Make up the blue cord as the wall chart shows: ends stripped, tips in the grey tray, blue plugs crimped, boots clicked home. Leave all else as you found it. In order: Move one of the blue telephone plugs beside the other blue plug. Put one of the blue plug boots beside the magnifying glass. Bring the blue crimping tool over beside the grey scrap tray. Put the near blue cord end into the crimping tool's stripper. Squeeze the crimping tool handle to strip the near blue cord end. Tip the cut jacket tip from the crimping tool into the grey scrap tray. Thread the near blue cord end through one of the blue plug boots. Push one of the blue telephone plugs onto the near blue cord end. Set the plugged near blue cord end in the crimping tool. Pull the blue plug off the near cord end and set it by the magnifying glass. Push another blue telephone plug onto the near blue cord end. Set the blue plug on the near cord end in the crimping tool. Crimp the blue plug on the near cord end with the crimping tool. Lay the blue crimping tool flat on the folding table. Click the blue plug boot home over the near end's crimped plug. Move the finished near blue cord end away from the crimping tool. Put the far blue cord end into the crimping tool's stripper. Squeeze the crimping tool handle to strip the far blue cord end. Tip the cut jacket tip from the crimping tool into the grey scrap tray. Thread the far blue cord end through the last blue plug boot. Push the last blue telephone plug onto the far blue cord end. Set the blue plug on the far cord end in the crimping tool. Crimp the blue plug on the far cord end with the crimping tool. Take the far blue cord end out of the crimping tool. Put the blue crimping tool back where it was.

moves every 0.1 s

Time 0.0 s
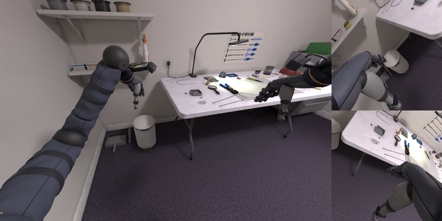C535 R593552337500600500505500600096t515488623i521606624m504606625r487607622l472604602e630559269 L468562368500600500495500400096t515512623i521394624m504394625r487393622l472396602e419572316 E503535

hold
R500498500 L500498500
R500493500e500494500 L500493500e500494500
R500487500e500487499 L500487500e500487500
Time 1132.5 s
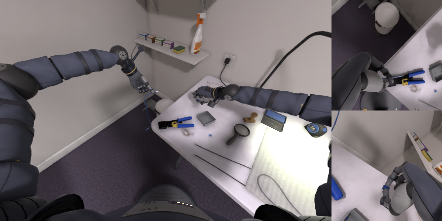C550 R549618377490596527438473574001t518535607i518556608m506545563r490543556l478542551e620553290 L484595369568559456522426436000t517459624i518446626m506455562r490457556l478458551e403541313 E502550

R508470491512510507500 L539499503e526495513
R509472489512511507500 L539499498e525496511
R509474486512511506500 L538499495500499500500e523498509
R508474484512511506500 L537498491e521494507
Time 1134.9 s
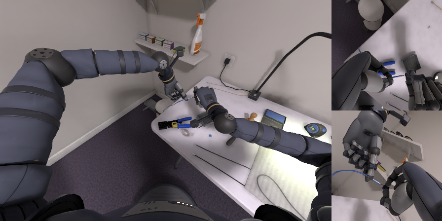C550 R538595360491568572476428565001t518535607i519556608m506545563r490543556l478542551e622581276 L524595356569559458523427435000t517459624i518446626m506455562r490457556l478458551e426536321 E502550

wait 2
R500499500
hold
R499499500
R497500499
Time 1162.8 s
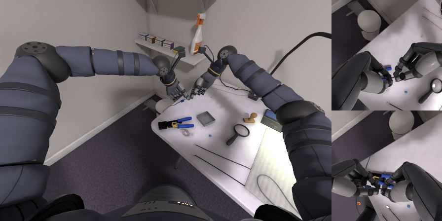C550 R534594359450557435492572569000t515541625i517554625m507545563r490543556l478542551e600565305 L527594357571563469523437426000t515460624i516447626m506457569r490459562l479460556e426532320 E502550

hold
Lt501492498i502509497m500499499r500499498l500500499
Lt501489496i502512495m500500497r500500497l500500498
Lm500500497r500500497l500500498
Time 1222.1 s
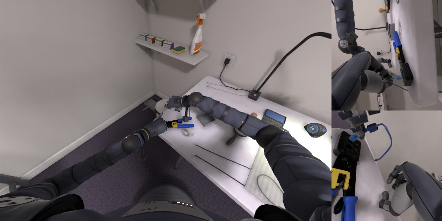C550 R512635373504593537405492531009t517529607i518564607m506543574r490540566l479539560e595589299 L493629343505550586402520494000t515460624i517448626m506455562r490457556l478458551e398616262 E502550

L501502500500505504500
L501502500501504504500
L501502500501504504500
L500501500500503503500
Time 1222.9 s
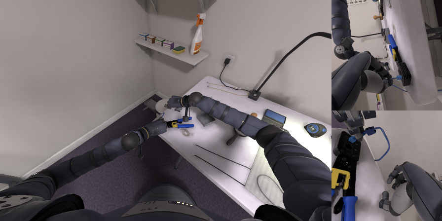C550 R512635373504593537405492531009t517529607i518564607m506543574r490540566l479539560e595589299 L493630344508550586401513501000t515460624i517448626m506455562r490457556l478458551e395612267 E502550

hold
L500500499500501500500
hold
L500500500
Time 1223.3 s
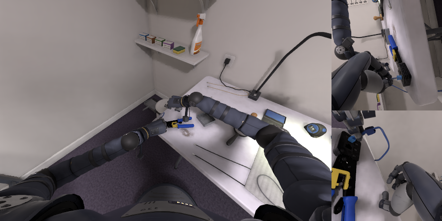C550 R512635373504593537405492531009t517529607i518564607m506543574r490540566l479539560e595589299 L493630343508550586401513502000t515460624i517448626m506455562r490457556l478458551e394611267 E502550

L500501500
L500502500
hold
hold
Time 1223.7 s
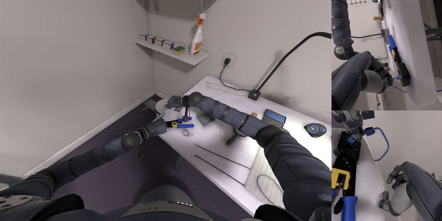C550 R512635373504593537405492531009t517529607i518564607m506543574r490540566l479539560e595589299 L493631343508550586401513502000t515460624i517448626m506455562r490457556l478458551e394611267 E502550

hold
hold
L501500500
L501500500500500499500
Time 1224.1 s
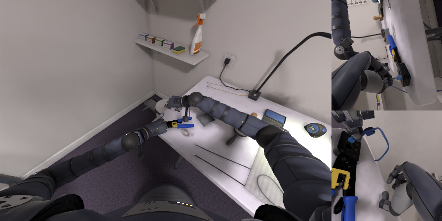C550 R512635373504593537405492531009t517529607i518564607m506543574r490540566l479539560e595589299 L493631343508550586401513502000t515460624i517448626m506455562r490457556l478458551e394611267 E502550

L499501500501500497500
L498501500501500495500
L498501500501500494500
L498502499501500494500
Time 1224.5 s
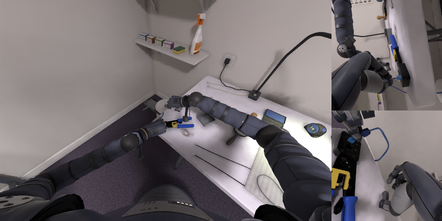C550 R512635373504593537405492531009t517529607i518564607m506543574r490540566l479539560e595589299 L493631343512548587402519502000t515460624i517448626m506455562r490457556l478458551e394612264 E502550

L498502499501500496500
L499501500501500497500
L499500500
hold
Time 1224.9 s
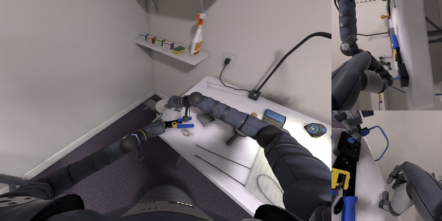C550 R512635373504593537405492531009t517529607i518564607m506543574r490540566l479539560e595589299 L492632343514547587403524503000t515460624i517448626m506455562r490457556l478458551e394614261 E502550

L500500500
hold
hold
hold
L500501500
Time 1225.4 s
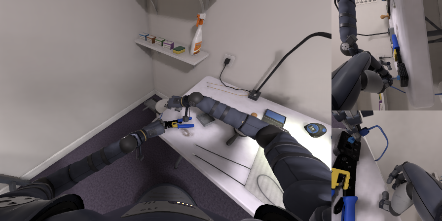C550 R512635373504593537405492531009t517529607i518564607m506543574r490540566l479539560e595589299 L492632343514547587403524503000t515460624i517448626m506455562r490457556l478458551e394614261 E502550

hold
L500502500
hold
L501501499
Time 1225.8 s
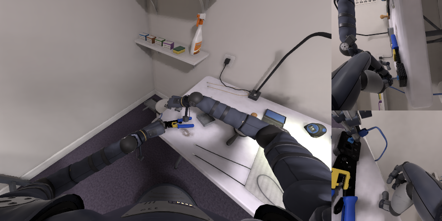C550 R512635373504593537405492531009t517529607i518564607m506543574r490540566l479539560e595589299 L492633343514547587403524503000t515460624i517448626m506455562r490457556l478458551e394614261 E502550

L501501499
L500501500
hold
hold
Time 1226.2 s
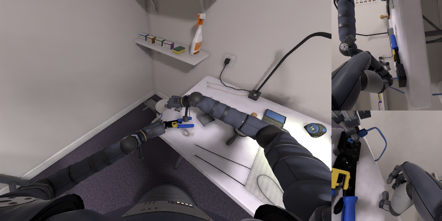C550 R512635373504593537405492531009t517529607i518564607m506543574r490540566l479539560e595589299 L492633343514547587403524503000t515460624i517448626m506455562r490457556l478458551e395614261 E502550

hold
hold
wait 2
L500501500
hold
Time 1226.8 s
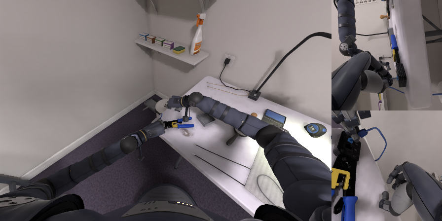C550 R512635373504593537405492531009t517529607i518564607m506543574r490540566l479539560e595589299 L492633343514547587403524503000t515460624i517448626m506455562r490457556l478458551e395614261 E502550

L500502499
hold
hold
hold
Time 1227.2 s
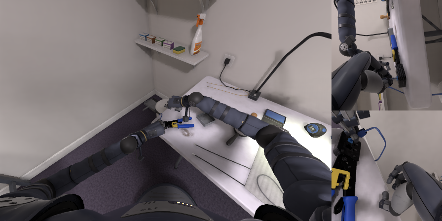C550 R512635373504593537405492531009t517529607i518564607m506543574r490540566l479539560e595589299 L492633343514546587403524503000t515460624i517448626m506455562r490457556l478458551e395614260 E502550

hold
L500502500
hold
hold
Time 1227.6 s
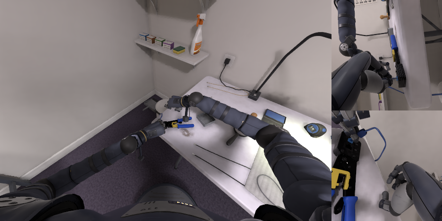C550 R512635373504593537405492531009t517529607i518564607m506543574r490540566l479539560e595589299 L492633343514546588403524503000t515460624i517448626m506455562r490457556l478458551e395614260 E502550

hold
hold
L500503500
L500504500
hold
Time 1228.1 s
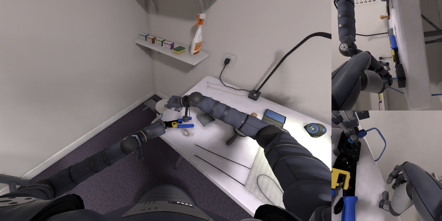C550 R512635373504593537405492531009t517529607i518564607m506543574r490540566l479539560e595589299 L493633343514546588403524503000t514460624i517448626m506455562r490457556l478458551e395614260 E502550

hold
hold
hold
L500502500
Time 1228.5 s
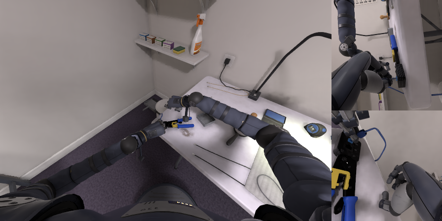C550 R512635373504593537405492531009t517529607i518564607m506543574r490540566l479539560e595589299 L493633343514546588403524503000t514460624i517448626m506455562r490457556l478458551e395614260 E502550

L500500500
hold
hold
hold
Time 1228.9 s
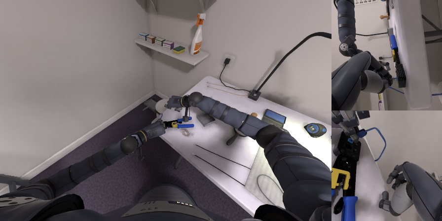C550 R512635373504593537405492531009t517529607i518564607m506543574r490540566l479539560e595589299 L493633343514546587403524503000t514460624i517448626m506455562r490457556l478458551e395614260 E502550

Lt503491497i501508497
Lt501497499i500503499
Lt500501500i500499500
Lt500503500i500499500
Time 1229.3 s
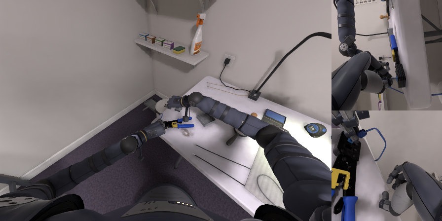C550 R512635373504593537405492531009t517529607i518564607m506543574r490540566l479539560e595589299 L492633343514547587403524503000t514461624i517446626m506455562r490457556l478458551e395614260 E502550

Lt500504500i500498500
Lt501504500i500496500
Lt501508500i499490500m500501505r500502504l500501501
Lt501505500m500501504r500501504l501502505
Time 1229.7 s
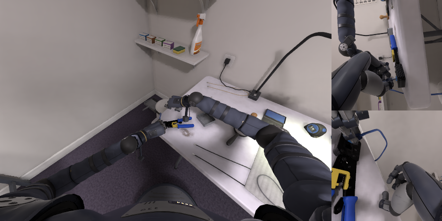C550 R512635373504593537405492531009t517529607i518564607m506543574r490540566l479539560e595589299 L492634343514547587403524503005t515468624i516440626m506456565r490459558l478459552e395614260 E502550

Lm500501507r500502507l500501504
Lt500501500i499499499m500500504l500501502
Lr500499503l500500502
Lm500500502r500500502
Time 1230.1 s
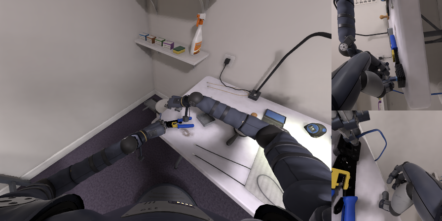C550 R512635373504593537405492531009t517529607i518564607m506543574r490540566l479539560e595589299 L492634343514547587403524503008t515469624i515437625m507456570r490459564l478460556e395614260 E502550

Lm500500502r500500502
Lm500500502l500500502
Lm500500502r500500501
L499499499m500500502
L499497495m500500502l501500501
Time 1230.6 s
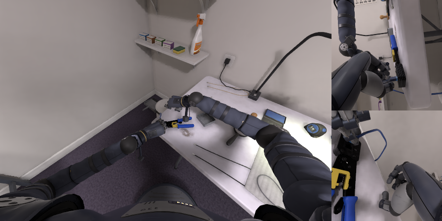C550 R512635373504593537405492531009t517529607i518564607m506543574r490540566l479539560e595589299 L492633343514547587403524503008t515470624i515437625m507457573r490459566l478460559e395614260 E502550

L498495490
L497492485
L497489481l500501501
L497484479
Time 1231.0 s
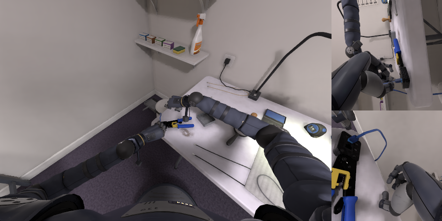C550 R512635373504593537405492531009t517529607i518564607m506543574r490540566l479539560e595589299 L491629336514547587403524503008t515470624i515437625m507457574r490460566l479461560e392613256 E502550

L497480480
L498487487
L499495496
hold
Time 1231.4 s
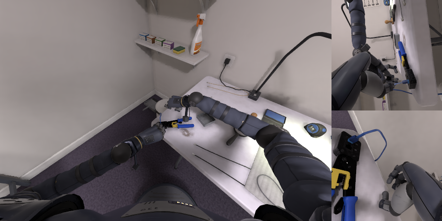C550 R512635373504593537405492531009t517529607i518564607m506543574r490540566l479539560e595589299 L490624331514547587403524503008t515470624i515437625m507457574r490460566l478461560e390612254 E502550

L500500500
R500498500499501501500
R502489499496505504500
R506480497493510508500
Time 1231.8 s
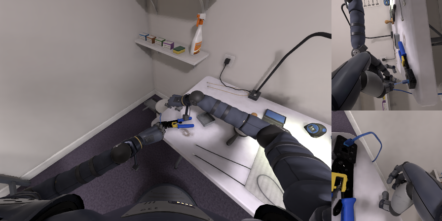C550 R512632372502594533408489536009t517529607i518564607m506543574r490540566l479539560e595589299 L490624331514547587403524503008t515470624i515437625m507457574r490460566l478461560e390612253 E502550

R510478494492512510500
R514481491492512510500
R517485489492512511500
R518488487491512511500
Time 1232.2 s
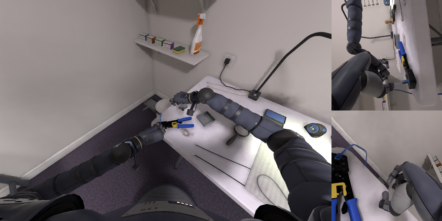C550 R518624368491597522419480555009t517529607i518564607m506543574r490540566l479539560e602588295 L490624331514547587403524503008t515470624i515437625m507457574r490460566l478461560e390612253 E502550

R519491486491512510500
R520493486491512510500
R520495486491513510500
R521497485491513510500
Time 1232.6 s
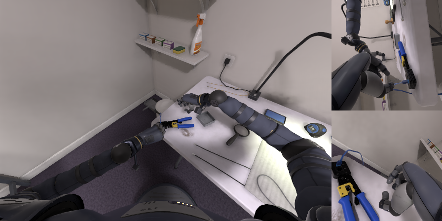C550 R526621361479597512434477572009t517529607i518564607m506543574r490540566l479539560e610589286 L490624331514547587403524503008t515470624i515437625m507457574r490460566l478461560e390612253 E502550

R521499485492512510500
R521501485492512510500
R521502485491512510500
R521504485491512510500
